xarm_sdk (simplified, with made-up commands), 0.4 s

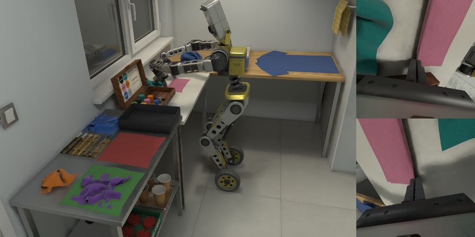R 480 -232 20, -43 0 -90, 90 0 -43, 2. L 481 12 24, -42 0 -91, -91 0 42, 2. Base. Camera -242 2148 959, 25 -84 -48, -96 -26 -5
right.set_servo_cartesian([480.4, -231.6, 19.9, -154.6, -0.1, 89.7])
right.set_gripper_position(15)
left.set_servo_cartesian([480.8, 12.1, 23.7, 155.1, -0.1, -89.9])
left.set_gripper_position(15)
base.move(0.0, 0.0, 0.0)

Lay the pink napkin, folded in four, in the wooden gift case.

right.set_servo_cartesian([495.0, -231.4, 24.7, -155.5, -0.1, 89.6])
right.set_gripper_position(201)
left.set_servo_cartesian([495.5, 12.2, 27.4, 155.6, 0.0, -89.9])
left.set_gripper_position(201)
base.move(-0.1, 0.0, 0.0)
